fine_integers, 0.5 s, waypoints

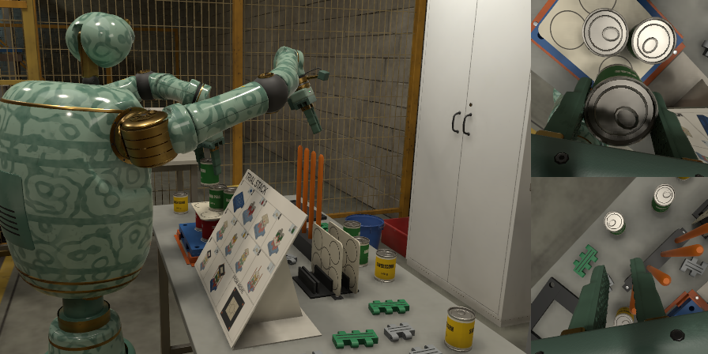R 635 -226 357, 21 -37 -91, -87 -48 -1, 22. L 368 -62 251, 21 1 -98, 3 -100 0, 52. Base. Camera -535 -1136 563, 70 67 -23, 69 -72 1
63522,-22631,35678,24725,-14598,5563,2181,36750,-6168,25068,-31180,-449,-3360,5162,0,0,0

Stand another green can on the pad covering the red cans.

63504,-22641,35674,24724,-14598,5562,2181,36783,-6108,19260,-31189,-449,-3368,3991,18,1,1
